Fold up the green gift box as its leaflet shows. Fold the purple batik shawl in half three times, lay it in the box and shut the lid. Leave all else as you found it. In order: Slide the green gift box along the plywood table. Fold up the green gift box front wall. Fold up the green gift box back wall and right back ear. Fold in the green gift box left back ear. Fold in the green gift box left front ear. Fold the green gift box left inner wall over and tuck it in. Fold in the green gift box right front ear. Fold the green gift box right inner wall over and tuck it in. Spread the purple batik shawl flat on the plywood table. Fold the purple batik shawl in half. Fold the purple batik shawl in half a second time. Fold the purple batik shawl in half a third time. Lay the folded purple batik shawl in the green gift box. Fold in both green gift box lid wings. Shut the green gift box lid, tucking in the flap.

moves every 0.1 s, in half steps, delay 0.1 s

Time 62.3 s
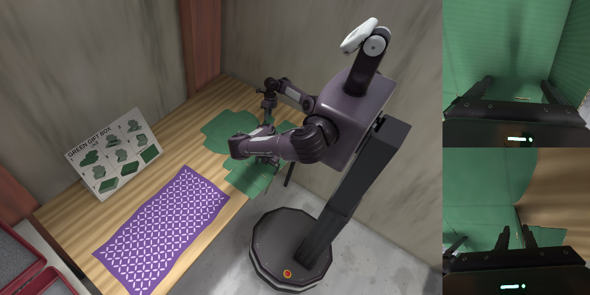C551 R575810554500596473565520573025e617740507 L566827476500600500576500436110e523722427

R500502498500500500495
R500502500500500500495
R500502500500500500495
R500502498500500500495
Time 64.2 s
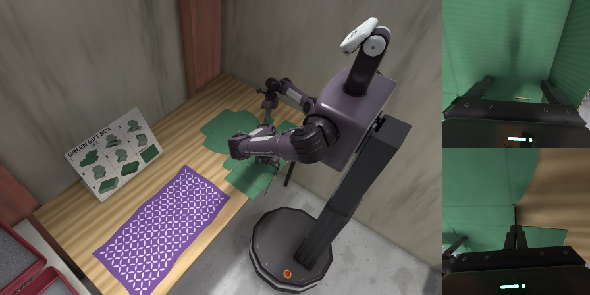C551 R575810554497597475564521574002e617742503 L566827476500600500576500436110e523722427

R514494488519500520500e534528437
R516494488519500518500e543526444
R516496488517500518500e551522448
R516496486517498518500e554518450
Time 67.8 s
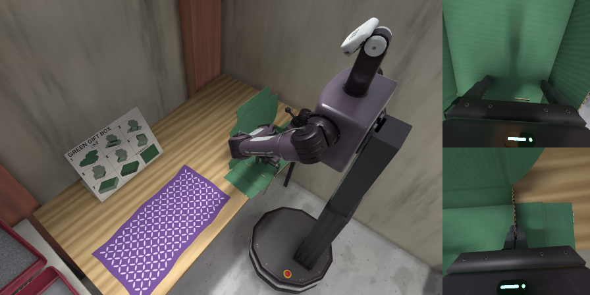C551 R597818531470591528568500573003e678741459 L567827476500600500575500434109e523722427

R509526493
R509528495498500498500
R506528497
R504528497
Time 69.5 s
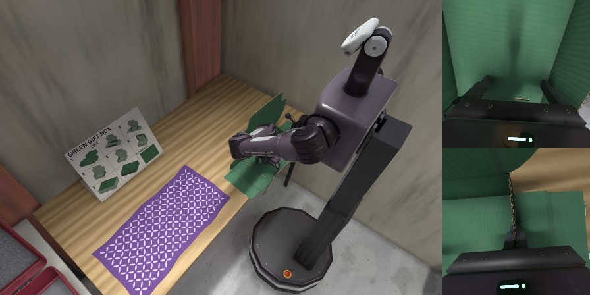C551 R599826529471592527569500573003e678741460 L567827476500600500575500434109e523722427

R500520502
R500522502
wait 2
L494496497500500498491
L489486491500502498500
L483464492503504495500
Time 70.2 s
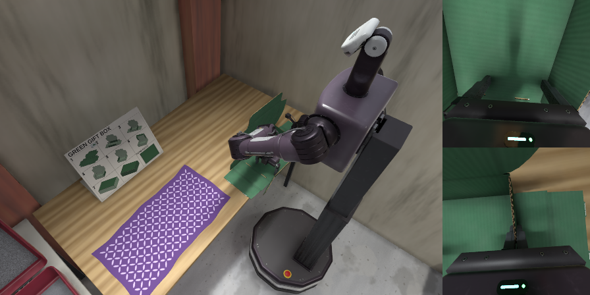C551 R599826529471592527569500572003e678741460 L566826476501600500575500434110e521721426

L476450489507506493500
R500520502 L463454481511506490500
L453470470512504488500
L447482465512502486500
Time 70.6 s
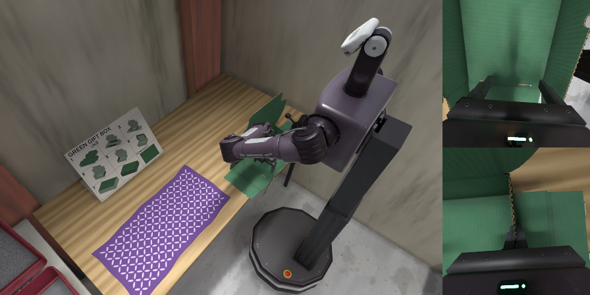C551 R599826529471592527569500573003e678741460 L561817473505600506573500431100e513716418

R500522502 L445486465512500486500e458466413
L445490465512498486500e466464414
L443492468514500486500
L440494474514500486500
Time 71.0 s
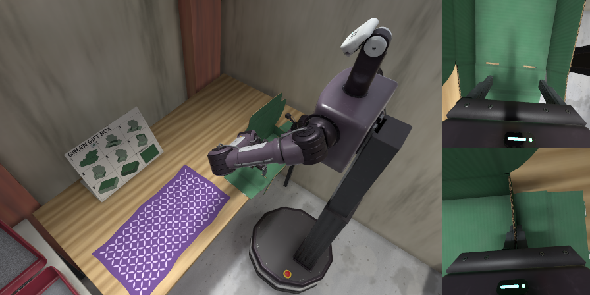C551 R599826529471592527569500572003e678741460 L549813464515598515572499431100e503709399

L437498482514500486500
L432498493512500486500
L431498499512500486500
L430498508512498488500
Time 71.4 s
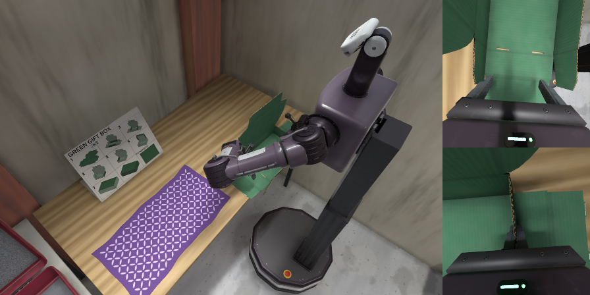C551 R599826529471592527569500572003e678741460 L535812460525593525572499431100e501703384

L437504511511498488500
L471518526507500493500
L509532539504500497500
L524532539
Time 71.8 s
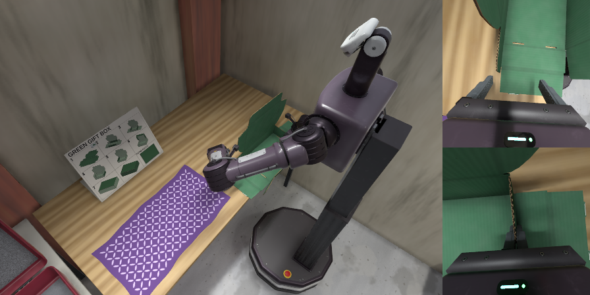C551 R599826529471592527569500572003e678741460 L523813464533588533572499431100e502705384

L520524529
L510514517
L505506505
hold
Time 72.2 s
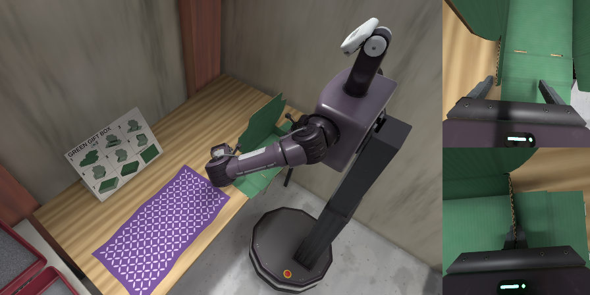C551 R599826529471592527569500572003e678741460 L527817469533588534573499431100e503708388

hold
L508506497500502500500e498496502
L517512494
L527512490500502500500
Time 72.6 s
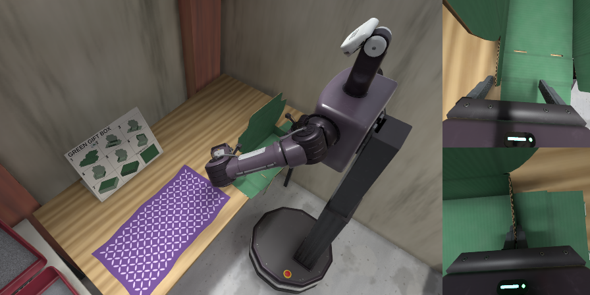C551 R599826529471592527569500572003e678741460 L527818468533588533572499431100e502707388

L538512485498502502500
L540508482497502505500
L540504480493500507500
L540504484491500509500
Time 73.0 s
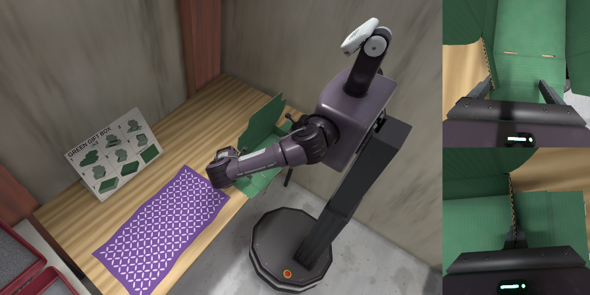C551 R599826529471592527569500572003e678741460 L535819465532589532571500430100e503709387

L543504490491500509500
L544502496489500510500
L543502502489500510500
L542502508491502507500e505510540
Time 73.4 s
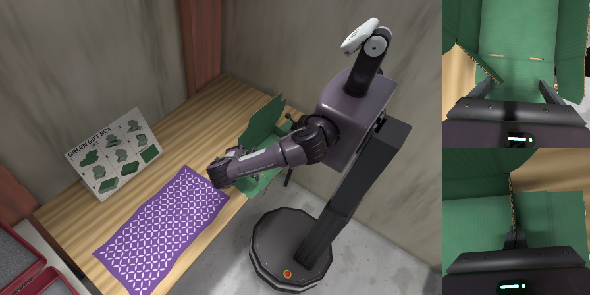C551 R599826529471592527569500572003e678741460 L544819462525593526572500430100e504710388

L542502512491502507500e506510544
L539502519491500509500
L538502523489500510500
L534502528489500510500
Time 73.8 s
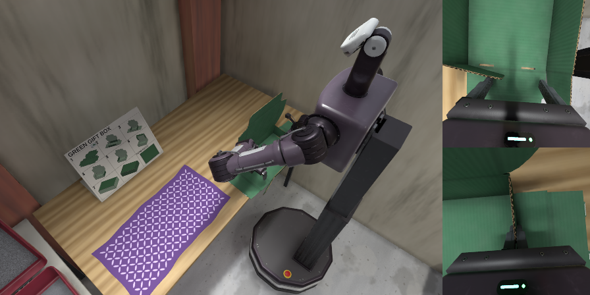C551 R599826529471592527569500572003e678741460 L553819465519596519571500430100e505713397

L530502530491500509500
L525504535491500509500
L523504537491500507500
L520502540493500507500
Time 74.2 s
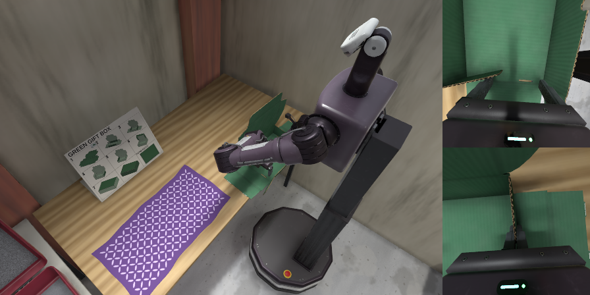C551 R599826529471592527569500572003e678741460 L559819471512599512571500430100e510717410

L514502542493500507500
L508502543493500507500
L504502542493502507500
L499502535495500505500
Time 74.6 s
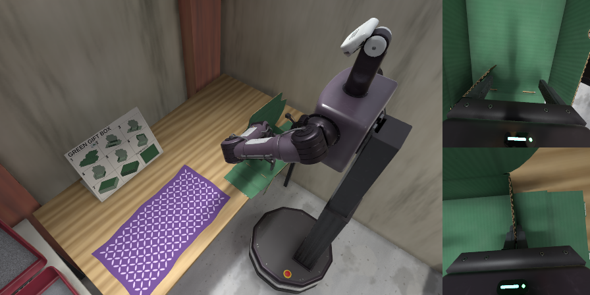C551 R599826529471592527569500572003e678741460 L563819481506600506571500430100e518719425

L498502527497500505500e516494530
Le506492517
hold
hold
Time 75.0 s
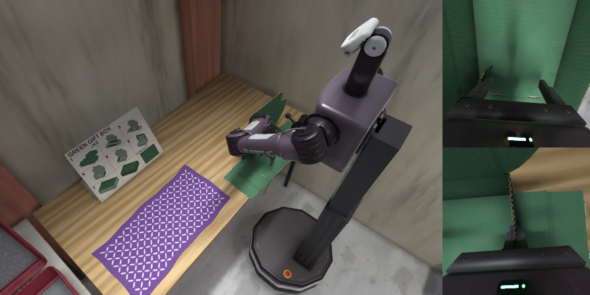C551 R599826529471592527569500572003e678741460 L563819485503600503571500430100e521718429

L498504502
hold
L495504509
L492504515
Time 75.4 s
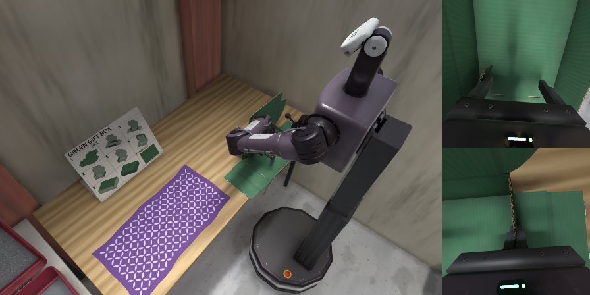C551 R599826529471592527569500572003e678741460 L562819486503600504571500430100e521718430

L492504517498500500500
L494502515
L502492502
L506480483
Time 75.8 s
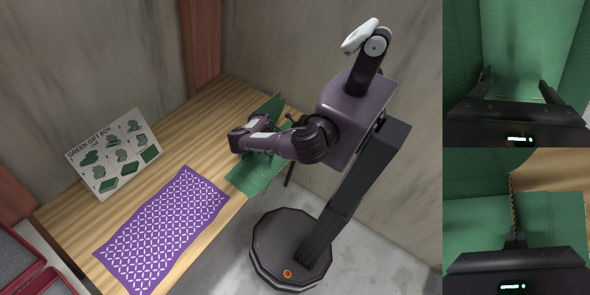C551 R599826529471592527569500572003e678741460 L561819489503600503571500430100e522717431

L504464467502500498500
L500452460504500497500
L494446456504500497500
L491450461503500495500
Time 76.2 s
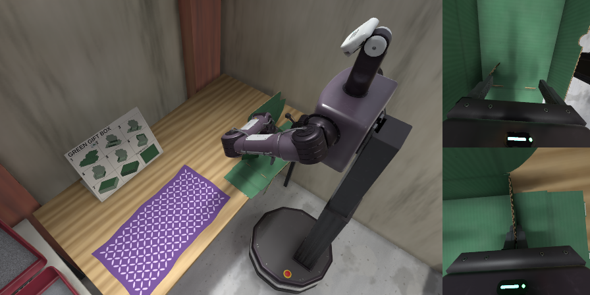C551 R599826529471592527569500572003e678741460 L562810481504600505571500430100e516715425

L493472477
L497494494
hold
hold
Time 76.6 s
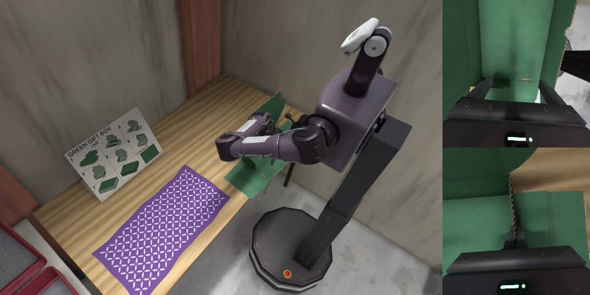C551 R599826529471592527569500572003e678741460 L561804477506600506571500430100e511712419

L500502500
hold
L499500494500498500460
L498496482500498500460
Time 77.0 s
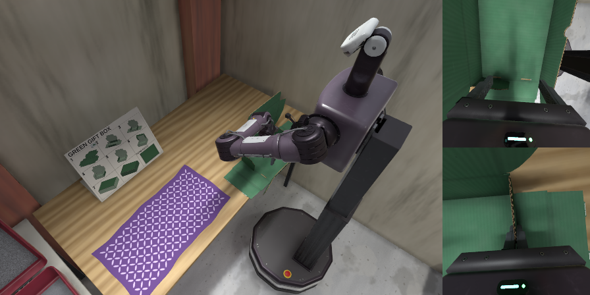C551 R599826529471592527569500572003e678741460 L561804476506600506571500430100e511712419

L499496464500500498460
L501500445
L505504435500500498460e479494450
L507506434502500498460
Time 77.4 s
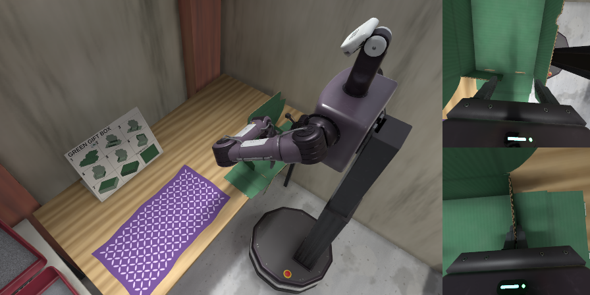C551 R599826529471592527569500572003e678741460 L561803466507600506572500430075e508712412

L507506434502500498460
L509506434502500498460
L511508434504500497460
L513512434502500498468
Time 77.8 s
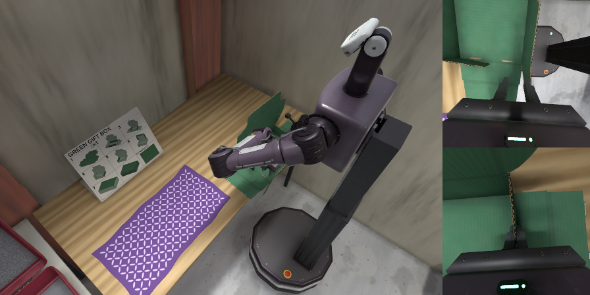C551 R599826529471592527569500572003e678741460 L563804449509599509572500430017e504711396

L514520442502500498500
L515534449
L513548462
L511560474e509516489
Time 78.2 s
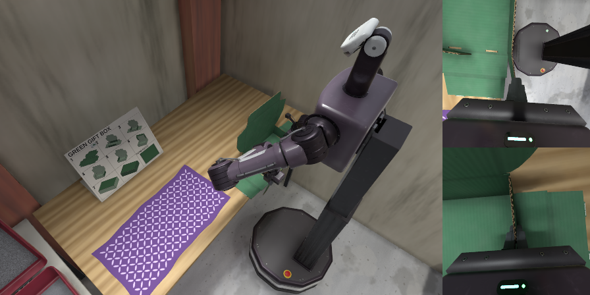C551 R599826529471592527569500572003e677741460 L566809439509599510572500430000e505712387

L508558483
L503548494
L504530497
L502514500
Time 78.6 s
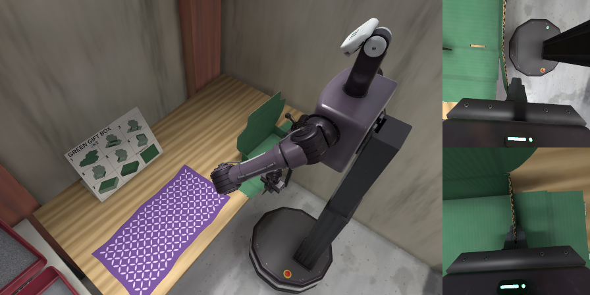C551 R599826529471592527569500572003e678741460 L568820435509599510572500430000e507716385

hold
hold
L489500508
L477500511
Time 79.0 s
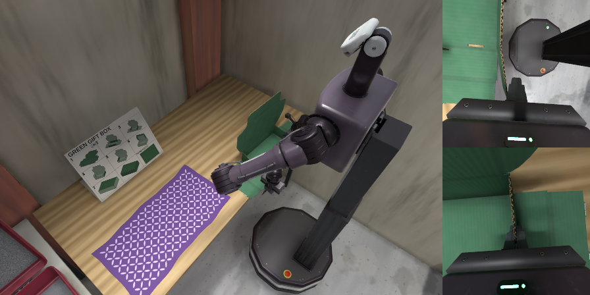C551 R599826529471592527569500572003e678741460 L568821435510599510572500430000e507716385

L466500519
L459500526
L458496534
L463494537e491486519
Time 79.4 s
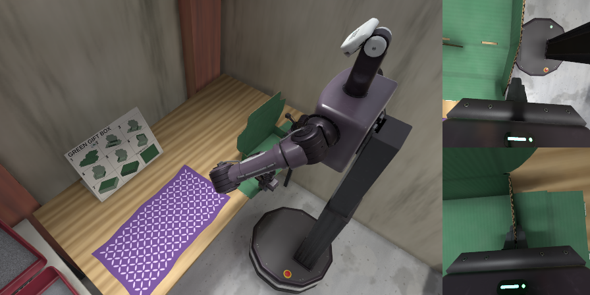C551 R599826529471592527569500572003e678741460 L560820439510599510572500430000e506714385

L470492543
L476492548
L483492551
L493494551
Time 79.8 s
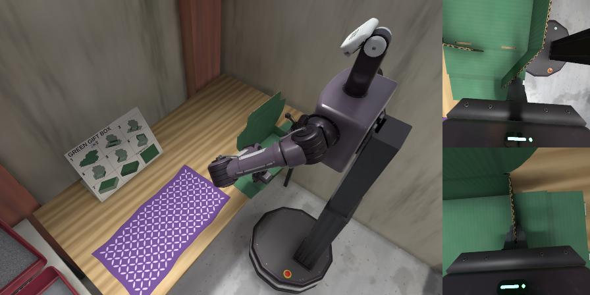C551 R599826529471592527569500572003e677741460 L554818449510599510572500430000e505712390

L501496552496500503500
L507496552495500505500
L515496550497500505500
L522498545497500505500
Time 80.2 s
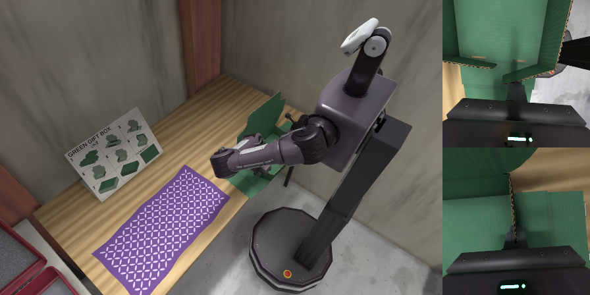C551 R599826529471592527569500572003e677741460 L554816460508599507572500430000e506714401

L528500543495500505500e523510561
L532502542495500505500
L537504535495500505500
L542504528497500505500
